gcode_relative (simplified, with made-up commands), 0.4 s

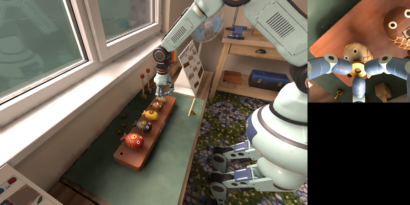R 516 -41 108, -2 -4 -100, 93 36 -3, 19, tips 0 -18 132, 15 8 132, -14 8 133. Base. Camera 296 598 592, 31 -71 -63, -92 -39 -1

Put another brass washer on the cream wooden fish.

G91 G1 X-0.1 Y0.0 Z-3.8 A0.0 B0.0 C0.0 S3.5
